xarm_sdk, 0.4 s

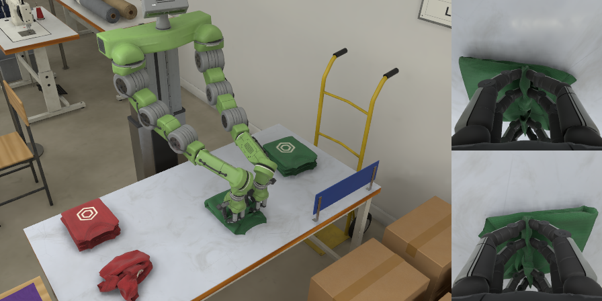R 586 -53 40, -26 0 -97, -97 1 26, 1, tips 18 -8 146, 18 9 147, -18 10 147, -18 -8 145. L 587 66 40, -26 0 -97, 97 -1 -26, 2, tips 18 5 145, 18 -13 146, -18 -11 147, -18 7 145. Base. Camera 1675 -876 1322, -66 49 -57, 59 80 -1
right.set_servo_cartesian([585.7, -53.2, 39.8, 165.0, 0.1, -90.4])
right.set_gripper_position(5)
right.move_thumb(18.1, -7.5, 145.7)
right.move_index(18.4, 9.2, 147.3)
right.move_middle(-18.4, 10.1, 147.4)
right.move_ring(-18.4, -8.1, 144.9)
left.set_servo_cartesian([586.7, 66.4, 40.0, -165.1, 0.0, 89.5])
left.set_gripper_position(13)
left.move_thumb(18.1, 4.7, 144.6)
left.move_index(18.4, -13.2, 146.4)
left.move_middle(-18.4, -11.0, 146.9)
left.move_ring(-18.4, 6.8, 145.0)
base.move(0.0, 0.0, 0.0)

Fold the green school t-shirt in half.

right.set_servo_cartesian([584.2, -53.6, 40.0, 165.0, 0.0, -90.4])
right.set_gripper_position(0)
right.move_thumb(18.2, 22.6, 125.9)
right.move_index(18.4, -34.8, 113.6)
right.move_middle(-18.4, -34.4, 113.2)
right.move_ring(-18.4, 31.7, 115.9)
left.set_servo_cartesian([586.2, 66.5, 40.2, -165.1, 0.0, 89.5])
left.set_gripper_position(0)
left.move_thumb(18.2, -22.0, 126.8)
left.move_index(18.4, 29.5, 115.6)
left.move_middle(-18.4, 32.0, 114.8)
left.move_ring(-18.4, -32.3, 115.7)
base.move(0.1, 0.0, 0.0)
